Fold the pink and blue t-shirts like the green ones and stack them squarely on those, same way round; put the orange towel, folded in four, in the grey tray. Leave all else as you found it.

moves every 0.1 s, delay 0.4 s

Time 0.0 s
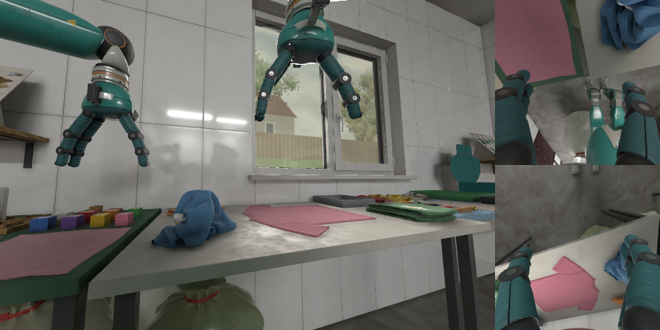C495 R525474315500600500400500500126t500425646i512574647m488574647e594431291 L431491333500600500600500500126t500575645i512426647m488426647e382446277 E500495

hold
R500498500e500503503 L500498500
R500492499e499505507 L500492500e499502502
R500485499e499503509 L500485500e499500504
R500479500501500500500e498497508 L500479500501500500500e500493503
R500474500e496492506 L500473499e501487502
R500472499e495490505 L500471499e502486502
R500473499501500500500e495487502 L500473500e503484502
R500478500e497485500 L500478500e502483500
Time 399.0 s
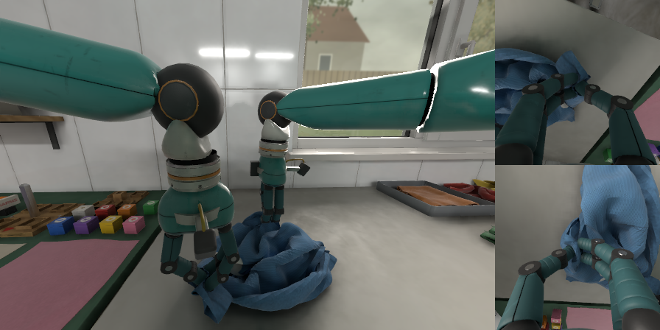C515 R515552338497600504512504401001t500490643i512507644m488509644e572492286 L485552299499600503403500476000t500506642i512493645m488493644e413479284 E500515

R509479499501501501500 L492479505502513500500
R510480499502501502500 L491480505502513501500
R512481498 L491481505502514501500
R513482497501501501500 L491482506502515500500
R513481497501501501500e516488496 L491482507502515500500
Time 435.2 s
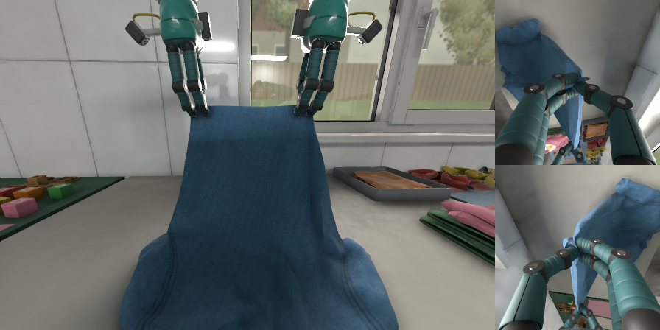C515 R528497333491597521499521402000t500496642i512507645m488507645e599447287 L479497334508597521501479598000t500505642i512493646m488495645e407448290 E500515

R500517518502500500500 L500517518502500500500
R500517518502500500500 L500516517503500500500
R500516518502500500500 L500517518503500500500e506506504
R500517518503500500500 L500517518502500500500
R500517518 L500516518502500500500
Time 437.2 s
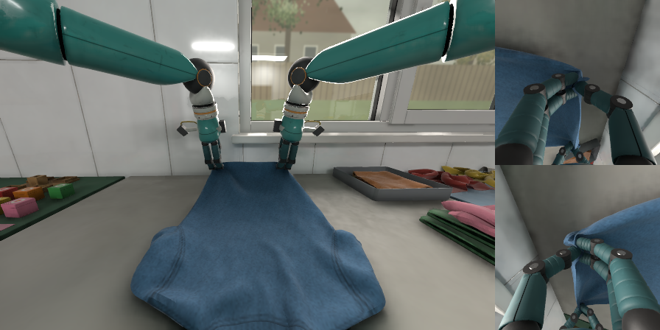C515 R529535374492593535499535406000t500496642i512507645m488507645e582470298 L479536374509594534501466594000t500505642i512493646m488495645e423471299 E500515

R500514510502500500500 L501514510502500500500
R499511508 L500510508
R500507505 L499507505
R500504503501500500500 L500504503501500500500
R500502501 L500502501
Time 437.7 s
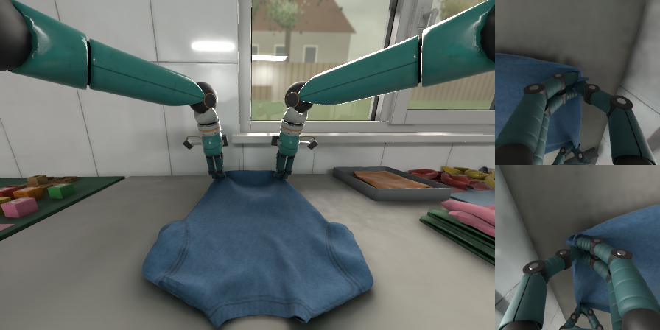C515 R529544380492592537500537407000t500496642i512507645m488507645e576477299 L480544381509592537501463593000t500505642i512493646m488495645e430478300 E500515

L500501500
hold
hold
hold
hold
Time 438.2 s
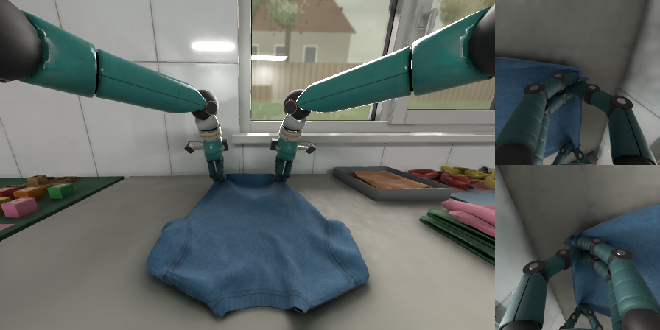C515 R529546382492592539500539408000t500496642i512507645m488507645e575478299 L479546382509592538501461592000t500505642i512493646m488495645e431479300 E500515

hold
R500498500 L500498500
Re503497502 Le497497502
R500498501e506500504 L500498501e494500504
Re508505504 Le492505505
Re509506504 L500497501e491506505
Re509508504 Le491508505
Re508510504 Le492510505
R500498500e507510503 Le493510504
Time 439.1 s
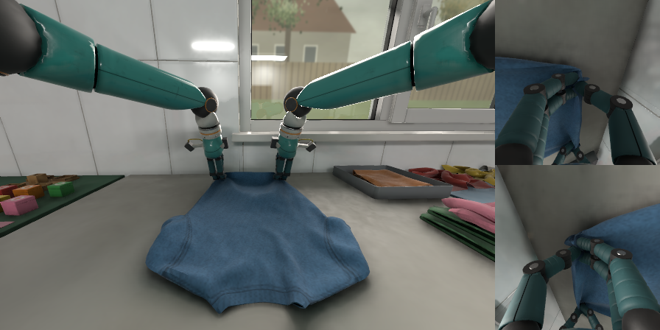C515 R529541383492592538499538408000t500496642i512507645m488507645e577475301 L480541383509592538501461592000t500505642i512493646m488495645e429475302 E500515

Re506510503 L500499500e494510503
R500500500e505510503 Le495510503
Re504510503 Le496510503
R500500501e503508502 L500500501e497508502
R500501500e502506501 Le498507501
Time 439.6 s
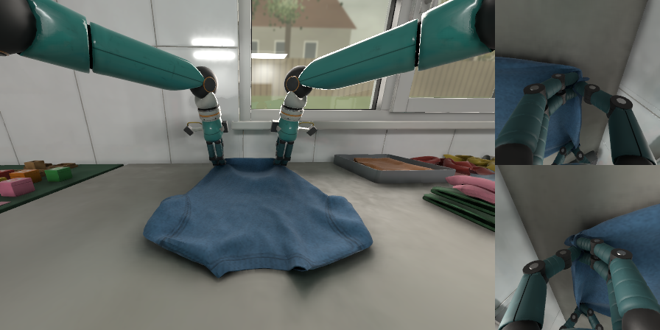C515 R529530384492592539499539408000t500496642i512507645m488507645e581469305 L480530384509592539501461592000t500505642i512493646m488495645e425469306 E500515

Re502505500 L500501500
hold
hold
hold
L500501500
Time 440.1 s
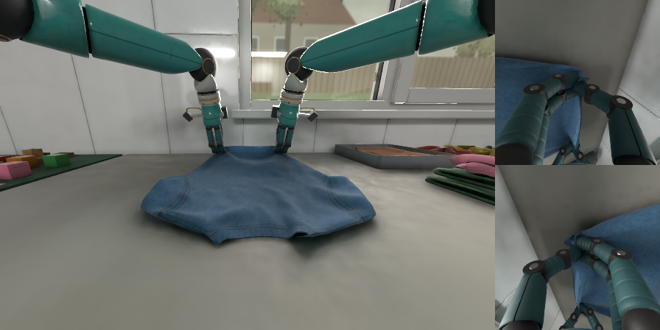C515 R529522385492592539499539408000t500496642i512507645m488507645e583465307 L479522385509592539501461592000t500505642i512493646m488495645e423466308 E500515

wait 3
R501500499 L501500499
R502500497 L502500496 B503502500
R503500494 L503500493 B506503500
R503501492 L502501492 B509505499
R503501490 L503502490 B511505499
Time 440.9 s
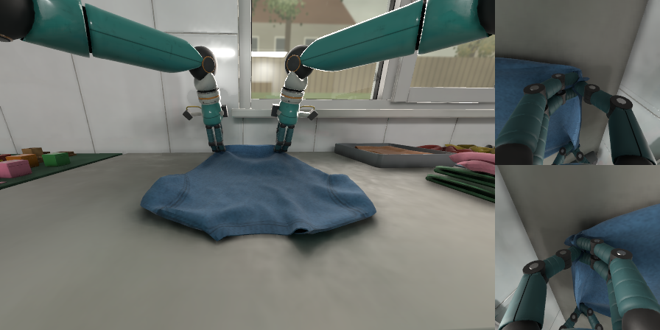C515 R529522385492592539499539408000t500496642i512507645m488507645e583465307 L480522385509592538501461592000t500505642i512493646m488495645e423466308 E500515

R504500490 L504501490 B511505499
R504501491 L503500491 B510504499
R503501493 L503500493 B507503499
R501500496 B504502500
L501500498
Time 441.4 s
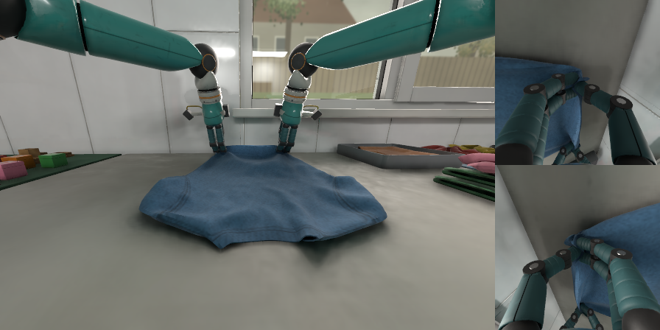C515 R531522380492592539499539408000t500496642i512507645m488507645e588464305 L481522381509592539501461592000t500505642i512493646m488495645e421465307 E500515

hold
hold
hold
hold
hold
